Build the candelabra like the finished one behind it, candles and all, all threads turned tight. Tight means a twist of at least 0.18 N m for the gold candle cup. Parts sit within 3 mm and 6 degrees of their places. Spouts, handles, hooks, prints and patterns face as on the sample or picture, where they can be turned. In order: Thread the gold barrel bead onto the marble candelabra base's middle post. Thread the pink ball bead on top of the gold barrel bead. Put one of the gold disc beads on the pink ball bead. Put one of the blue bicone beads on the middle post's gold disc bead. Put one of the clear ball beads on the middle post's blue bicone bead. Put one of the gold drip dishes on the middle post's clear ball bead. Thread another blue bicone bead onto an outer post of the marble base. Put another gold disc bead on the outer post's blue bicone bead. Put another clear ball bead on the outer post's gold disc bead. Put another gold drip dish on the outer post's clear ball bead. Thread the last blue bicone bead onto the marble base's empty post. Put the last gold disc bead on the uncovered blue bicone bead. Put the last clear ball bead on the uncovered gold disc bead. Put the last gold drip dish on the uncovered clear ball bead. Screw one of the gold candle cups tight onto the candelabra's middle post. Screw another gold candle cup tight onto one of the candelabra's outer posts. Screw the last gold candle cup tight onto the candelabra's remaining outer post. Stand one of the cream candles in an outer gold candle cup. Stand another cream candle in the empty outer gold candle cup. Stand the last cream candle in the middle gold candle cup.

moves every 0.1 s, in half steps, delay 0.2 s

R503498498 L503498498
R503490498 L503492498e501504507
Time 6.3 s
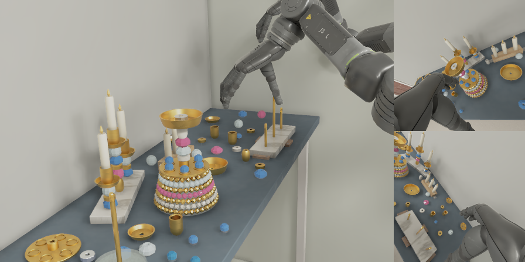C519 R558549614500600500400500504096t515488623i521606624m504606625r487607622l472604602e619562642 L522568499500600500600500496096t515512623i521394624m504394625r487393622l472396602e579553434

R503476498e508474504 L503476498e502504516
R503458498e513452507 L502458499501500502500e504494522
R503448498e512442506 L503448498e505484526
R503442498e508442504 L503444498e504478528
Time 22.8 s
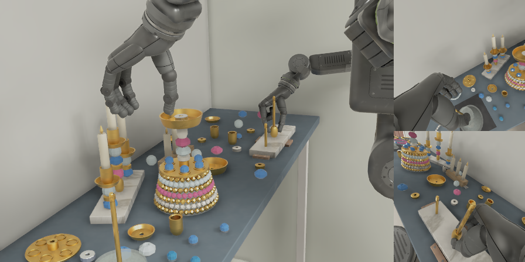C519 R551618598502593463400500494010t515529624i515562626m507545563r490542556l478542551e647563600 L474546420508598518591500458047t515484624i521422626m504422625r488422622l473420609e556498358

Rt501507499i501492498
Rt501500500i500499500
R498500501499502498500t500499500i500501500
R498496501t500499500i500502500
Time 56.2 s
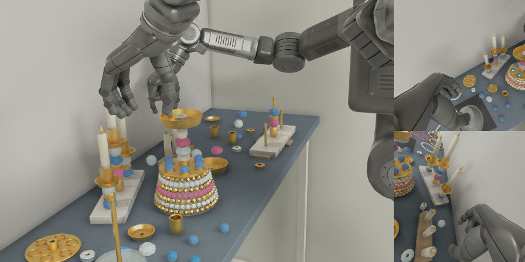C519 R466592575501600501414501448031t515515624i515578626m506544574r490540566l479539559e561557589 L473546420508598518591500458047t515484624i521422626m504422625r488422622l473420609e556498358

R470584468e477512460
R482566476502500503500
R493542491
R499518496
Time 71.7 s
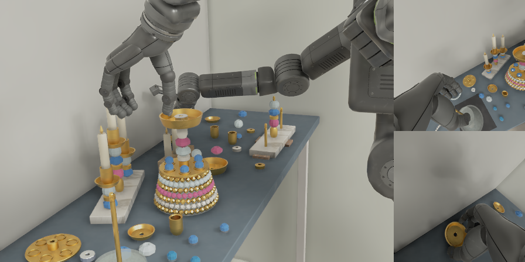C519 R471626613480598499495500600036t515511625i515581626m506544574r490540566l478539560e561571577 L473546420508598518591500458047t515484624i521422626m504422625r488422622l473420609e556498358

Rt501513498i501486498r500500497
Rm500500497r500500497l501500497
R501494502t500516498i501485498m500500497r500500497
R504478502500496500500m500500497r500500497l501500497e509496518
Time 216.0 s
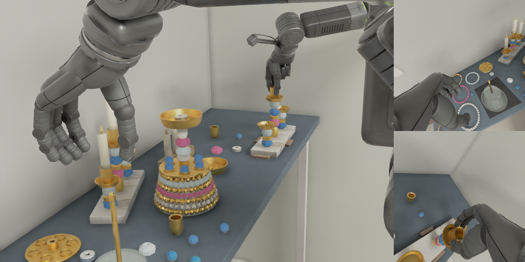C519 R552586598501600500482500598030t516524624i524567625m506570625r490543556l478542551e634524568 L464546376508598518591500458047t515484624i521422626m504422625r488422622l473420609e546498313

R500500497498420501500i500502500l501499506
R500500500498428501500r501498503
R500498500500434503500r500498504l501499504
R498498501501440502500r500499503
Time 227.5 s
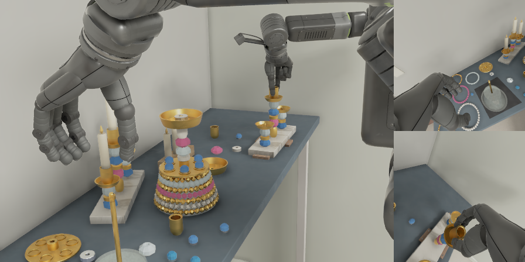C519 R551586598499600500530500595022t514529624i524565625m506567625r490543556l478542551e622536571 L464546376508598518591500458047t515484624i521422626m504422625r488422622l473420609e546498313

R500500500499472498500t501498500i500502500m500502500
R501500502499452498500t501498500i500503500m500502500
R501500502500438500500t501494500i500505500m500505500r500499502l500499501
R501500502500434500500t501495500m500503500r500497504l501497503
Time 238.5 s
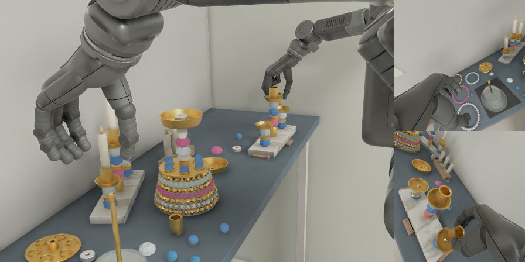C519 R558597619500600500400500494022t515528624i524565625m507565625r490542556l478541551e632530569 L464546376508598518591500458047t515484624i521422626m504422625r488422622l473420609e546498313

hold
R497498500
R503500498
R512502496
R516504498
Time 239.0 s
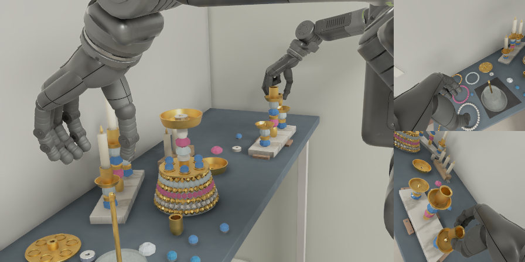C519 R558597619500600500400500494022t515528624i524565625m507565625r490542556l478541551e632530569 L464546376508598518591500458047t515484624i521422626m504422625r488422622l473420609e546498313

R509506498
R502508499
R499510498
R497506500
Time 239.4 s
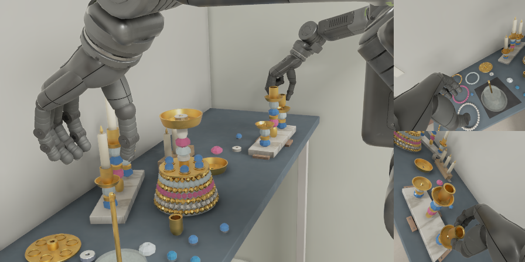C519 R561598619500600500400500494022t515528624i524565625m507565625r490542556l478541551e633528568 L464546376508598518591500458047t515484624i521422626m504422625r488422622l473420609e546498313

hold
hold
hold
R497500500
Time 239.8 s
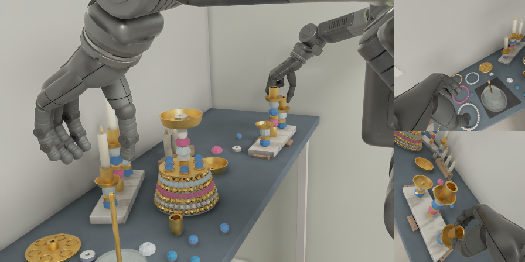C519 R561600618500600500400500494022t515528624i524565625m507565625r490542556l478541551e633528568 L464546376508598518591500458047t515484624i521422626m504422625r488422622l473420609e546498313

R497502500
R497504500
R497504500
R497504500
R497498500
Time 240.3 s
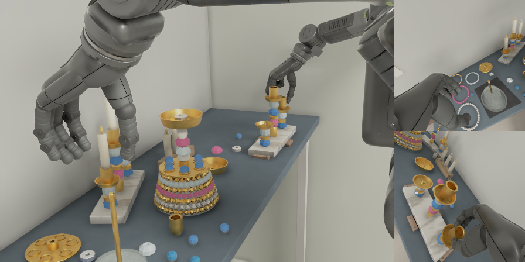C519 R561600618500600500400500494022t515528624i524565625m507564625r490542556l478541551e633529568 L464546376508598518591500458047t515484624i521422626m504422625r488422622l473420609e546498313

hold
hold
hold
hold
hold
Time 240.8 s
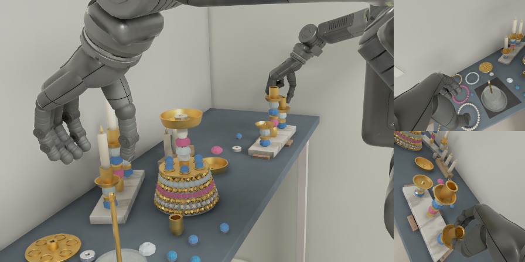C519 R561600618500600500400500494022t515528624i524565625m507564625r490542556l478541551e633528568 L464546376508598518591500458047t515484624i521422626m504422625r488422622l473420609e546498313

R497500500500524500500t502518495i498491498r500501500
R497500500500548500500t502521493i498490497m499491497
R497500500500558500500
R498500501500554500500
R498500501500554500500
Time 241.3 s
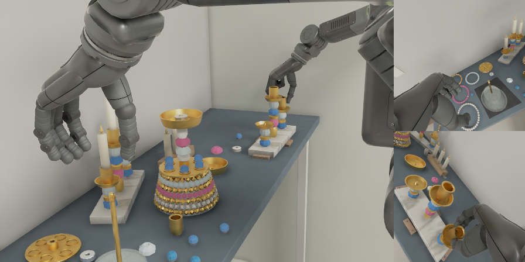C519 R561600618500600500401500510022t515528624i524565625m506564625r490543556l478541551e635524568 L464546376508598518591500458047t515484624i521422626m504422625r488422622l473420609e546498313

R498500501500552500500e498456497
R498500501500550500500
R496500501500546500500
R496500501500542500500e490478500
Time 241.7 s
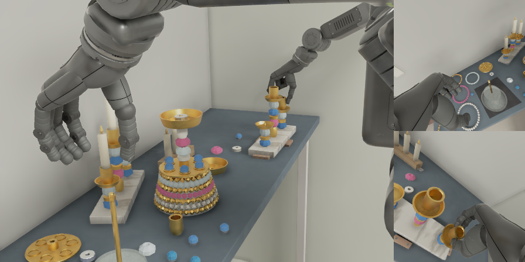C519 R561600618500600500412500547021t515528624i524565625m506564625r490543556l478541551e636515567 L464546376508598518591500458047t515484624i521422626m504422625r488422622l473420609e546498313

R496500501500542500500e500500500
R498500501500546500500e510524500
R497500500500562500500
R496500501500584500500
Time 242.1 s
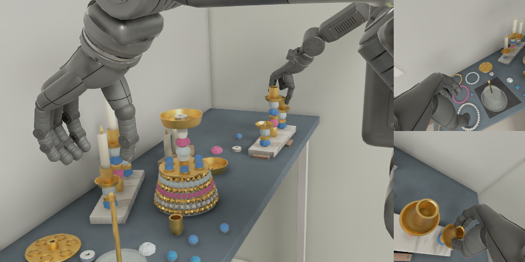C519 R561600618500600500430500572021t515528624i524565625m506564625r490543556l478541551e634510567 L464546376508598518591500458047t515484624i521422626m504422625r488422622l473420609e546498313

R495500504500598500500
R495500504500606500500
R498500504500608500500e451636505
R498500504500610500500
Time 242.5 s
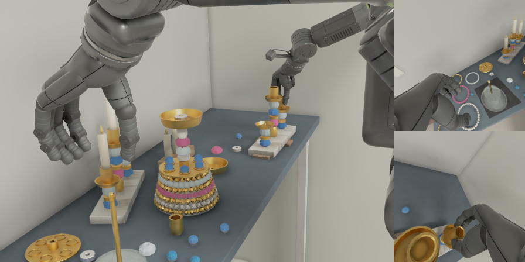C519 R561600618500600500477500597021t514528624i523564625m506564625r490543556l478541551e635522568 L464546376508598518591500458047t515484624i521422626m504422625r488422622l473420609e546498313

R497500502499610498500
R497500502499610498500
R496498501499582498500
R497498500499542498500
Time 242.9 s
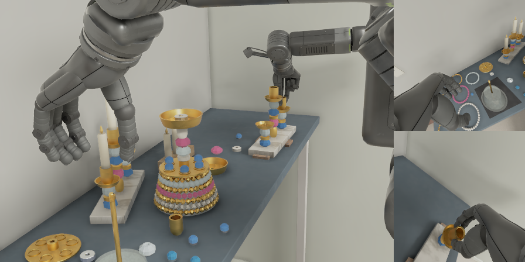C519 R561600618499600500552500586021t513527624i523564625m506563625r490543556l478541551e622548568 L464546376508598518591500458047t515484624i521422626m504422625r488422622l473420609e546498313

Rt505522493
hold
Rt505521494i499492498
Rt502510498i499496499m500496499
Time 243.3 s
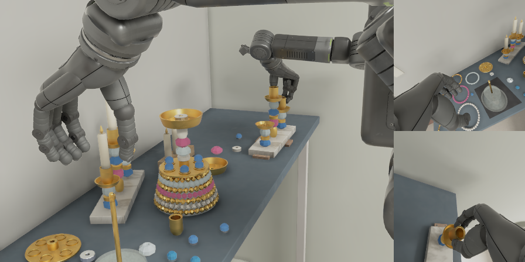C519 R561600619500600500579500561021t513527624i523564625m506564625r490543556l478541551e611555567 L464546376508598518591500458047t515484624i521422626m504422625r488422622l473420609e546498313

R497500502499496498500t499500500i500499500m500501500
R497500502499480498500t499499500i500501500
R497500500500458500500t500499500i500502500m500502500
R497500500498430501500t501499500i500502500m500502500e573450506
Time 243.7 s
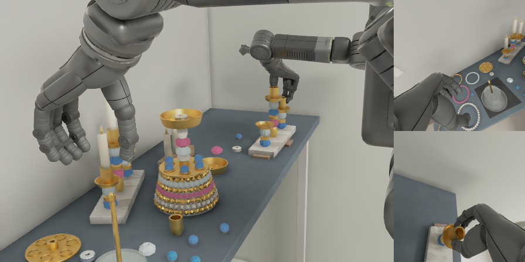C519 R561600619500600500579500562023t514526624i523564625m506564625r490543556l478541551e611555567 L464546376508598518591500458047t515484624i521422626m504422625r488422622l473420609e547498313

R498500501498402501500t501497500i500503500m500504500
R500500500499386498500t501495500i500505500m500506500r500499504l501498502
R499498496499384498500t501496500l501498505
R498498497498388501500t501498500i500503500m501503500r500497504l501498505
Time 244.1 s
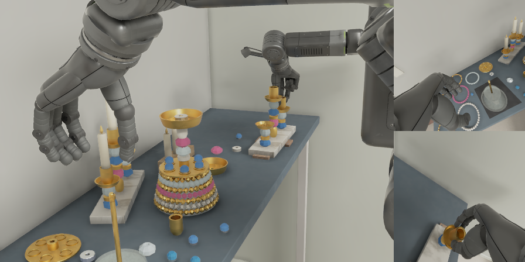C519 R561600619500600501542500591028t514524624i523567625m505567625r490543556l478541551e624545568 L464546376508598518591500458047t515484624i521422626m504422625r488422622l473420609e546498313

R498498497498394501500t501500500r500499505
R498500497497402500500t500501500i500501500r500499505l500500502
R498498501498422501500t500501500r500501503l500500502
R498498504500444503500r500500502
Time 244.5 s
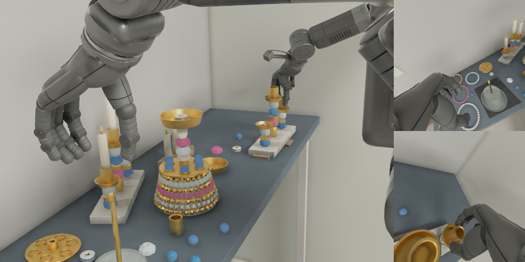C519 R561601618500600500464500593036t515520624i523571625m506572625r490540562l479539556e635519568 L464546376508598518591500458047t515484624i521422626m504422625r488422622l473420609e546498313

R501498504501456502500l500500502
R500498503500458500500r500500501
R500498503500458500500
R498500501500456500500
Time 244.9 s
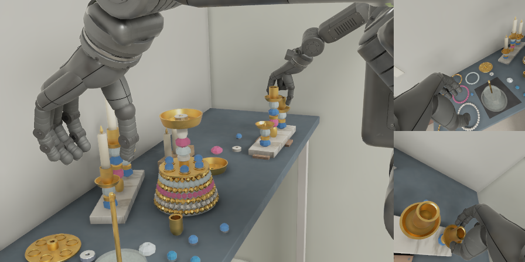C519 R561600618500600500426500568036t515521624i523572625m506572625r490540565l478539558e635511567 L464546376508598518591500458047t515484624i521422626m504422625r488422622l473420609e546498313

R497500500500450500500
R496500498500444500500
R496498498500442500500
R497498500500438500500
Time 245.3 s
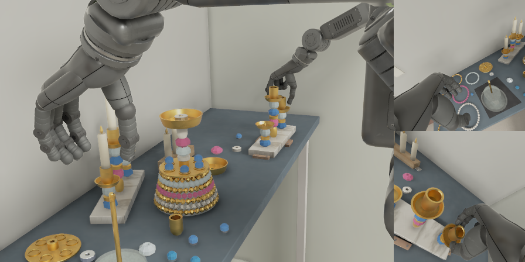C519 R561600618500600500409500541036t515521624i523572625m506572625r490540566l478539559e637517567 L464546376508598518591500458047t515484624i521422626m504422625r488422622l473420609e546498313

R497500500500422500500
R497500500500402500500e435596515
R498502501502394499500
R498500501502394499500
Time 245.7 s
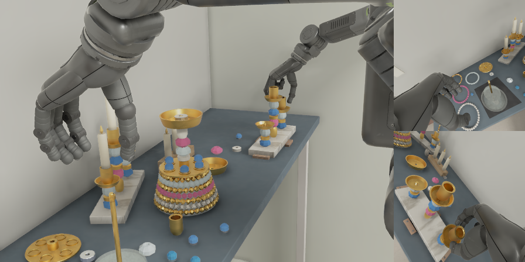C519 R561600618500600500400500496036t515521624i523572625m506572625r490540566l478539559e633528568 L464546376508598518591500458047t515484624i521422626m504422625r488422622l473420609e546498313

R499500498499414498500
R496496495499454498500
R500496497
R504498499502498496500
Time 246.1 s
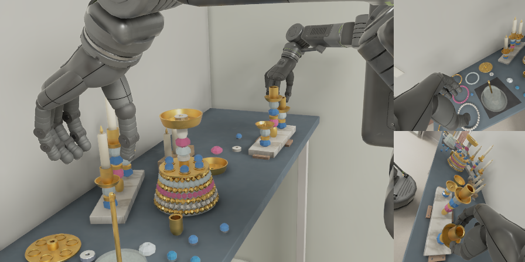C519 R561601619498600500427499432036t515521624i523572625m506572625r490540566l478539559e610543571 L464546376508598518591500458047t515484624i521422626m504422625r488422622l473420609e546498313

hold
R500500500
hold
hold
